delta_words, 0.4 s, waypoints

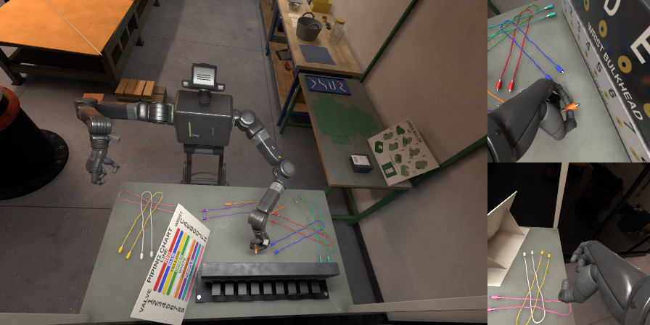R -432 888 478, 31 94 -16, -47 1 -88, 25, tips 16 19 106, 16 74 108, 6 44 74, -10 40 66, -21 39 60. L 232 1149 276, -38 85 -38, -90 -43 -8, 2, tips 18 -34 106, 20 -57 109, 6 -46 63, -10 -43 56, -22 -42 51. Base. Camera 2057, 12 81 57, 99 -15 0

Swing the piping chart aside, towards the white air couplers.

R right 0 tipaway 0 open 1t501500500i500500500m500500500r500500500l500500499 L down 12 near 9 close 2t501493497i501508496m500500500r500501500l500500500 B500500500
